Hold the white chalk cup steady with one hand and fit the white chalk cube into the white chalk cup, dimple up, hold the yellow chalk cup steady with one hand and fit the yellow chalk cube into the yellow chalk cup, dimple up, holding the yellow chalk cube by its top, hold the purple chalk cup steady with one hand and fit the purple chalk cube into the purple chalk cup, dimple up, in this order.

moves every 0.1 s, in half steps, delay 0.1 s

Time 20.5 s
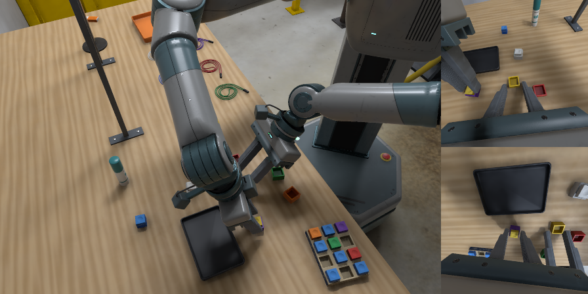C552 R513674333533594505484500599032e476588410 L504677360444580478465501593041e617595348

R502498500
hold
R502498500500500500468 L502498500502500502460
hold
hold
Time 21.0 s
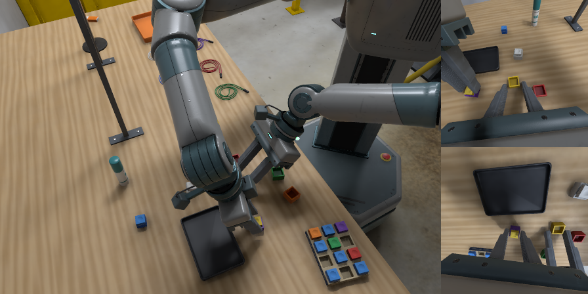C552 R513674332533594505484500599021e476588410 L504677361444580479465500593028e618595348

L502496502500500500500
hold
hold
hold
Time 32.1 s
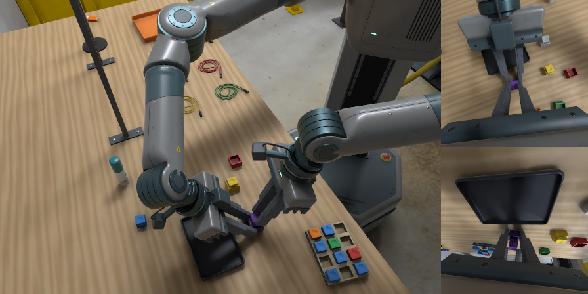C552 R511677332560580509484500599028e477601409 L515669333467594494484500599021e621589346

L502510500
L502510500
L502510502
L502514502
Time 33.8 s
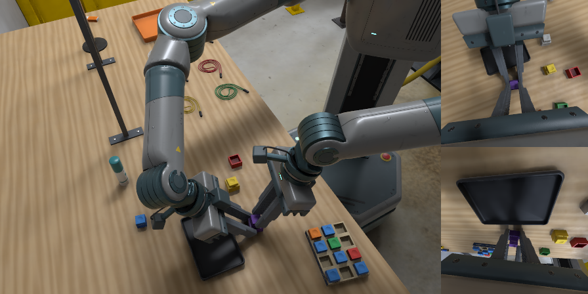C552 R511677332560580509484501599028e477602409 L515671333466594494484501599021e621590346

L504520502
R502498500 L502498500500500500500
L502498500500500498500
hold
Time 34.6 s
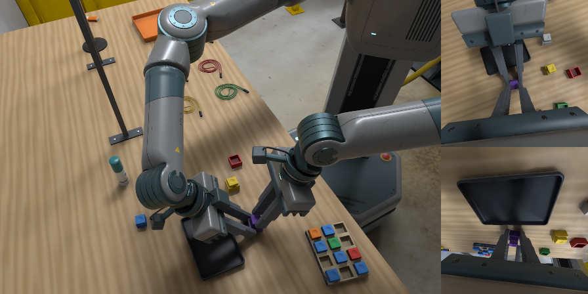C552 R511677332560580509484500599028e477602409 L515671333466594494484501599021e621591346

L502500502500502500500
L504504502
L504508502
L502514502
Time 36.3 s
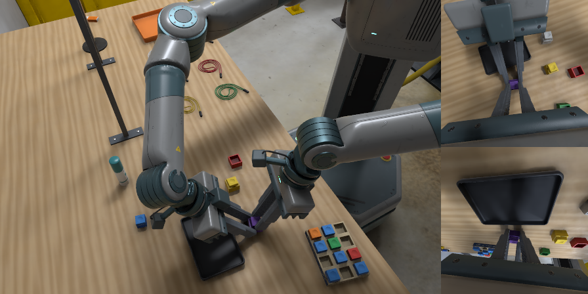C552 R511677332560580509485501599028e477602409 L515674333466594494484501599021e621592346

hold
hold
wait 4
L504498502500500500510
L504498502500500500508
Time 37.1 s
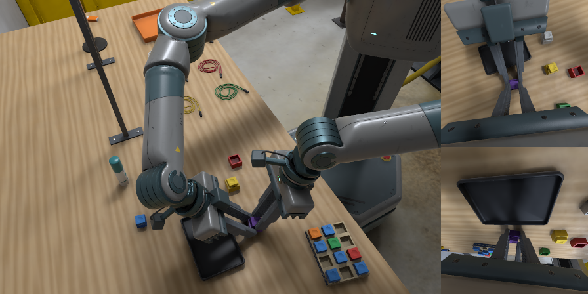C552 R511677332560580509485500599028e477601409 L515674333467594494484500599022e621592346

hold
hold
R502498502500500500516 L502496502
L506488503
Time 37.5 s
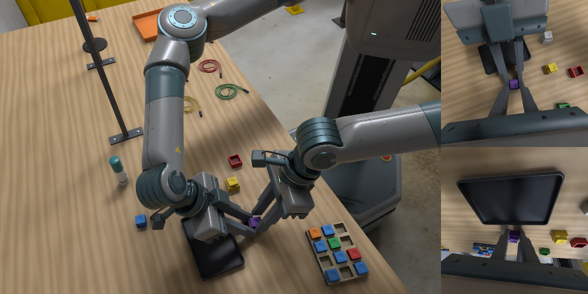C552 R511677332560580509484500599031e477602409 L515674333467594494484500599029e621592346

R500496502 L510476503
R492482501 L515460506
R480466498 L523444509500500500506
R466450496 L535432514
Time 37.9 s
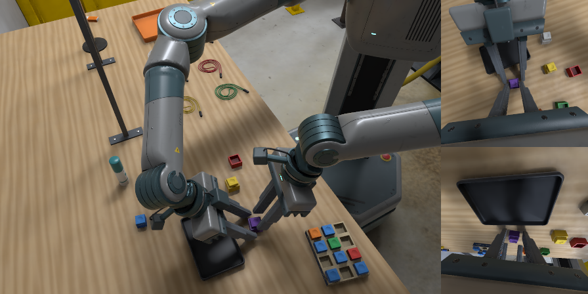C552 R510676332560580509484500599044e477601409 L516670333467594494484500599031e623589345

R454438495 L548426519500500500503
R440430494 L554428524
R428426492 L556432524
R431432491 L546442523
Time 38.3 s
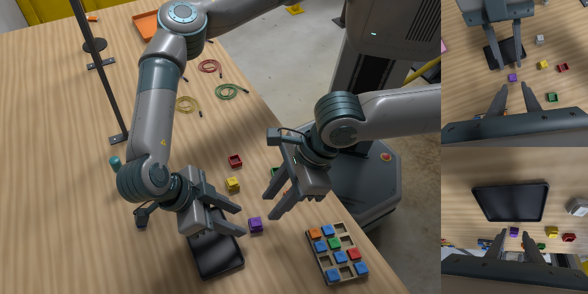C552 R502667331560579509484500599044e478598407 L523659336467594494484501599038e631580343

R442444494 L536454518
R464464498 L523472512
L513484505502500500503
R496492502 L506494503
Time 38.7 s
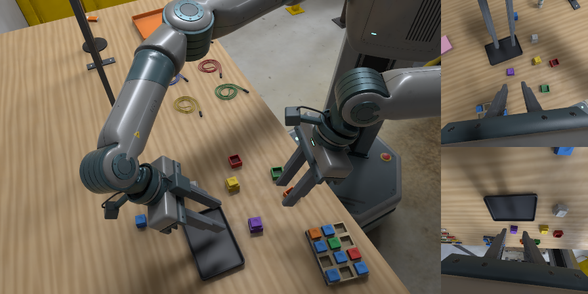C552 R493659329560579509484501599044e481596403 L528652338467594494484501599038e635575342

hold
hold
hold
hold
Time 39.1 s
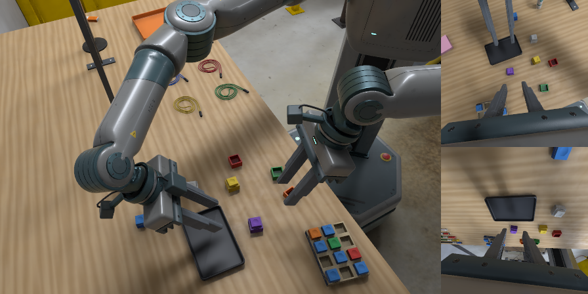C552 R492659329560580509484500599044e482596403 L528652338467594495484500599041e635575342

hold
hold
hold
hold
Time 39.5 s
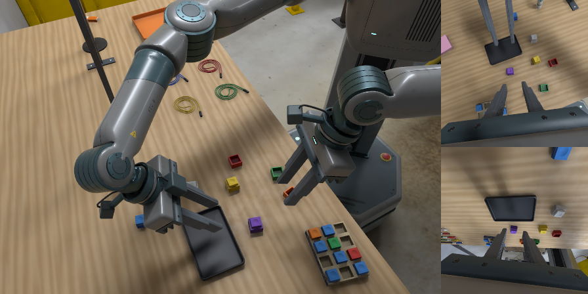C552 R492659329560580509484500599044e482596403 L529652338467594495484500599041e635575342

hold
hold
hold
hold
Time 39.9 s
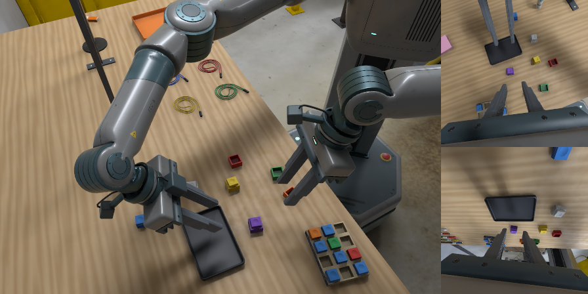C552 R492659329560580509484500599044e482596403 L529652338467594495484500599041e635575342

done
